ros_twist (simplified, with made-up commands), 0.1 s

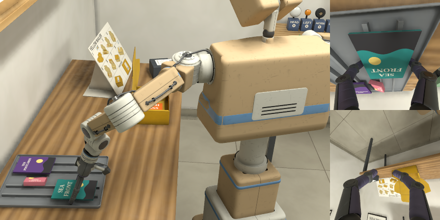R 378 -208 205, 50 40 -77, -63 78 0, 36, tips 0 -26 146, 0 26 147. L 54 664 22, 11 36 -93, -96 29 0, 103, tips 0 62 147, 0 -57 147. Base. Camera -1209 725 1048, 83 -26 -49, -28 -96 3

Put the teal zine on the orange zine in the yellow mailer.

right_twist: {linear: {x: 0.000, y: 0.000, z: 0.000}, angular: {x: 0.00, y: 0.00, z: 0.00}}
right_gripper: {position: 0.036}
right_thumb: {thumb_x: 0.000, thumb_y: 0.000, thumb_z: 0.000}
right_index: {index_x: 0.000, index_y: 0.000, index_z: 0.000}
left_twist: {linear: {x: 0.000, y: 0.000, z: 0.000}, angular: {x: 0.00, y: 0.00, z: 0.00}}
left_gripper: {position: 0.085}
left_thumb: {thumb_x: 0.000, thumb_y: -0.020, thumb_z: -0.006}
left_index: {index_x: 0.000, index_y: 0.000, index_z: 0.000}
cmd_vel: {linear: {x: 0.000, y: 0.000}, angular: {z: 0.00}}
